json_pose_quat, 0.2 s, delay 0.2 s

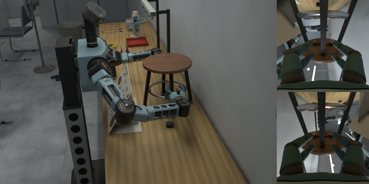R 479 -201 211, 4 100 -1, -100 4 0, 49, tips 19 -33 131, 19 32 131, -19 33 131, -19 -32 131. L 494 186 211, -3 -100 0, 100 -3 0, 49, tips 18 33 131, 19 -32 131, -19 -32 130, -19 33 131. Base. Camera 78 -1751 1025, 11 88 -46, 99 -15 -5
{"right": {"position": [0.479, -0.201, 0.211], "rotation": [0.506, -0.493, 0.512, 0.488], "gripper": 0.049, "thumb": [0.019, -0.033, 0.131], "index": [0.019, 0.032, 0.131], "middle": [-0.019, 0.033, 0.131], "ring": [-0.019, -0.032, 0.131]}, "left": {"position": [0.494, 0.186, 0.211], "rotation": [0.493, 0.509, 0.492, -0.506], "gripper": 0.049, "thumb": [0.018, 0.033, 0.131], "index": [0.019, -0.032, 0.131], "middle": [-0.019, -0.032, 0.130], "ring": [-0.019, 0.033, 0.131]}, "base": [0.000, 0.000, 0.000]}

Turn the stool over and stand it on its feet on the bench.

{"right": {"position": [0.478, -0.231, 0.211], "rotation": [0.506, -0.493, 0.511, 0.489], "index": [0.019, 0.033, 0.131], "ring": [-0.019, -0.033, 0.131]}, "left": {"position": [0.495, 0.217, 0.212], "rotation": [0.492, 0.509, 0.492, -0.507], "index": [0.019, -0.033, 0.131], "middle": [-0.019, -0.033, 0.131]}}
